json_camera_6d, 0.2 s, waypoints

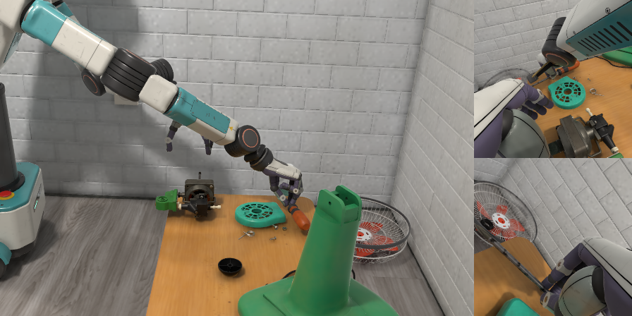R 138 115 1328, 15 95 28, 96 -21 20, 0, tips 15 39 122, 23 54 121, 6 54 122, -8 29 63, -17 31 56. L -126 -26 1319, -8 100 -6, -99 -8 -9, 88, tips 15 4 122, 21 -98 120, 4 -99 123, -13 -100 119, -28 -98 101. Camera 951, 4 -91 -41
{"right": {"position": [0.138, 0.115, 1.328], "rotation": [-0.247, -0.243, 0.938, 0.957, -0.212, 0.197], "gripper": 0.000, "thumb": [0.015, 0.039, 0.122], "index": [0.023, 0.054, 0.121], "middle": [0.006, 0.054, 0.122], "ring": [-0.008, 0.029, 0.063], "little": [-0.017, 0.031, 0.056]}, "left": {"position": [-0.126, -0.026, 1.319], "rotation": [0.091, -0.056, -0.994, -0.993, -0.081, -0.087], "gripper": 0.088, "thumb": [0.015, 0.004, 0.122], "index": [0.021, -0.098, 0.120], "middle": [0.004, -0.099, 0.123], "ring": [-0.013, -0.100, 0.119], "little": [-0.028, -0.098, 0.101]}}

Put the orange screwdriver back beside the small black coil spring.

{"right": {"position": [0.139, 0.119, 1.329], "rotation": [-0.246, -0.241, 0.939, 0.957, -0.212, 0.196], "gripper": 0.000, "thumb": [0.021, 0.079, 0.096], "index": [0.019, 0.034, 0.112], "middle": [0.004, 0.030, 0.106], "ring": [-0.008, 0.028, 0.062], "little": [-0.017, 0.032, 0.056]}, "left": {"position": [-0.126, -0.026, 1.319], "rotation": [0.092, -0.056, -0.994, -0.993, -0.081, -0.087], "gripper": 0.088, "thumb": [0.015, 0.003, 0.122], "index": [0.021, -0.098, 0.121], "middle": [0.004, -0.100, 0.123], "ring": [-0.012, -0.100, 0.120], "little": [-0.028, -0.097, 0.101]}}
